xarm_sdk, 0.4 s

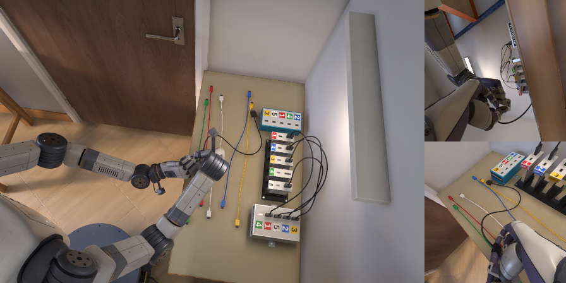R 596 -262 888, 2 72 -70, 66 -53 -53, 10, tips 16 30 106, 18 65 107, 6 45 62, -10 43 56, -22 42 51. L 572 -264 888, 96 -28 -4, 22 82 -53, 0, tips 16 -37 122, 16 -56 123, 6 -44 73, -10 -40 65, -22 -39 58. Base. Camera 207 -480 2000, 37 17 -91, 50 -86 4
right.set_servo_cartesian([595.7, -261.8, 887.5, -142.8, -29.2, 31.1])
right.set_gripper_position(91)
right.move_thumb(16.1, 29.5, 106.2)
right.move_index(17.6, 64.5, 107.1)
right.move_middle(6.3, 45.1, 62.2)
right.move_ring(-10.3, 42.8, 55.7)
right.move_little(-21.8, 41.7, 50.9)
left.set_servo_cartesian([571.6, -263.7, 888.4, -94.6, 57.7, -110.4])
left.set_gripper_position(0)
left.move_thumb(15.5, -37.1, 122.2)
left.move_index(16.3, -56.3, 123.3)
left.move_middle(6.3, -43.6, 72.7)
left.move_ring(-9.8, -40.1, 64.7)
left.move_little(-21.5, -39.0, 58.3)
base.move(0.0, 0.0, 0.0)

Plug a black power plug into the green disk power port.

right.set_servo_cartesian([594.7, -262.0, 887.5, -142.9, -29.2, 31.2])
right.set_gripper_position(0)
right.move_thumb(16.0, 35.5, 104.2)
right.move_index(19.6, 56.5, 103.1)
right.move_middle(6.4, 44.3, 62.8)
right.move_ring(-10.6, 42.3, 56.0)
right.move_little(-21.4, 41.7, 51.0)
left.set_servo_cartesian([577.4, -264.4, 888.0, -94.6, 57.7, -110.3])
left.set_gripper_position(63)
left.move_thumb(14.5, -31.5, 124.2)
left.move_index(15.0, -63.7, 126.2)
left.move_middle(6.3, -43.6, 74.2)
left.move_ring(-9.9, -40.1, 66.2)
left.move_little(-21.4, -39.0, 60.0)
